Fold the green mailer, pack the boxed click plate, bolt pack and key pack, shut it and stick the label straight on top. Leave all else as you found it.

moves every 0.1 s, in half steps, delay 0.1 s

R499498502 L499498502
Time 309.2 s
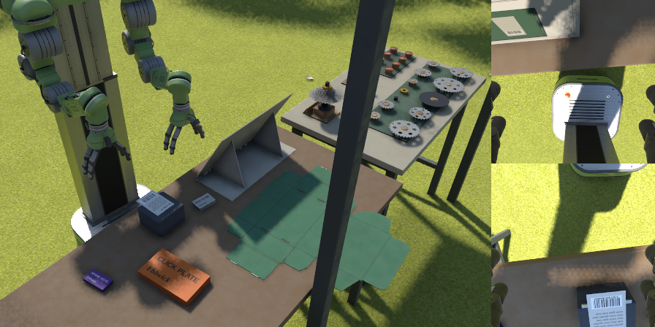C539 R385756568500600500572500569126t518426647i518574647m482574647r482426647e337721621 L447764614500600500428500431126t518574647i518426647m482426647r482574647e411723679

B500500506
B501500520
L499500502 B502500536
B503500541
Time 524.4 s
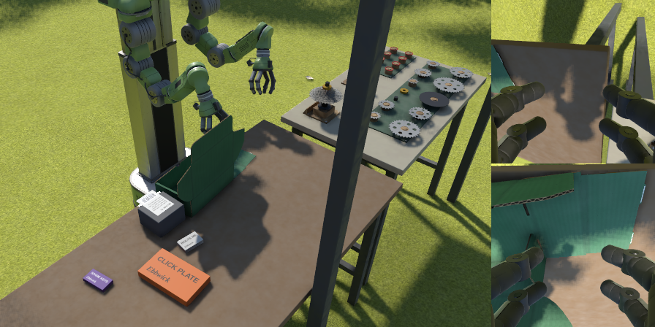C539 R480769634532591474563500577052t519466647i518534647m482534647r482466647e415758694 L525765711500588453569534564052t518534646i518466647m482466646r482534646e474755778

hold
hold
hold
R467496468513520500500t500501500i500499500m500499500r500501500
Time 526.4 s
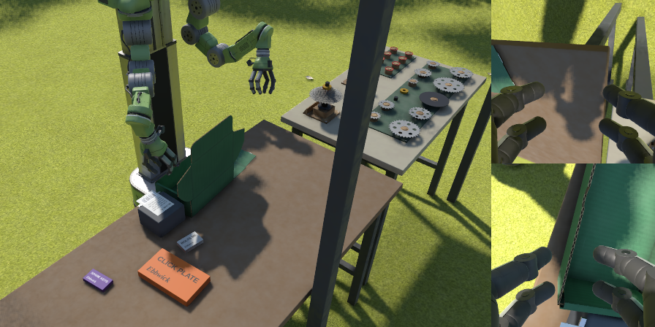C539 R430772584520597512594484469036t519474646i518526646m482526646r482474646e405725652 L525765712500588453569534564052t518534646i518466647m482466646r482534646e474755778

hold
R500512500501504503500t500501500i500499500m500499500r500501500
R502532501504510506500t500505499i500492499m500493499r500507499
R504548501506516508500t500502500i500498500m500499500r500501500
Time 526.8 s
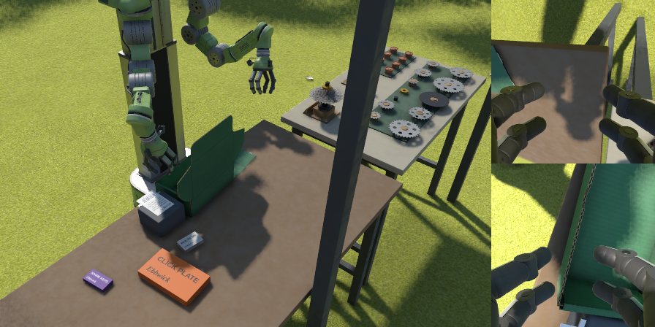C539 R430774584520597512594485468036t519474646i518526646m482526646r482474646e405726652 L525765712500588453569534564052t518534646i518466647m482466646r482534646e474755778

R503554499508518509500i500499500m500499500r500501500
R503548499506516508500t500505499i500493498m500493498r500507498
R502532501504510506500t500501501i500499501m500499501r500501501
R501516503501506503500t500504501i500497501m500497501r500503501
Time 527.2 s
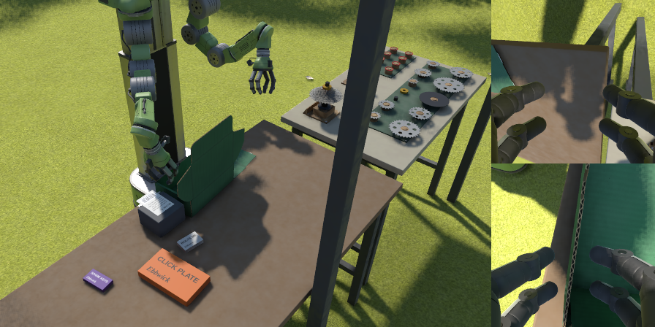C539 R431785584515598515590493456025t519479646i518520645m482521645r482480645e407729650 L525765711500588453569534564052t518534646i518466647m482466646r482534646e474755778

Rt500503500i500496500m500497500r500503500
Rt500511496i500484495m500485495r500515495
Rt500501500i500501500m500499500r500501500
Rt500502501i500499501m500499501r500501501
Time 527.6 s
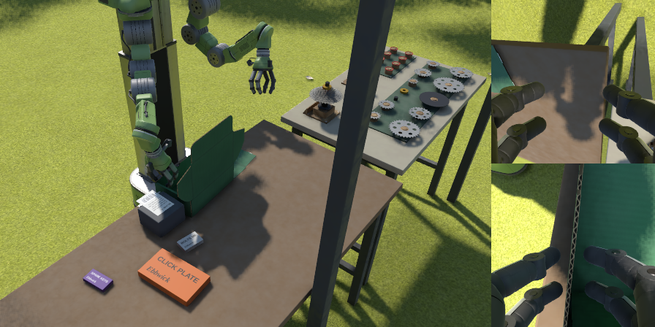C539 R431786584515598515589493455010t519486645i518512644m482513644r482487644e407730650 L525765712500588453569534564052t518534646i518466647m482466646r482534646e474755778

Rt500500502i500500503m500501503r500494503
Rt500504500i500497501
Rt500505500i500495500m500496500
R499498504t500505500i500494500m500495500r500499500
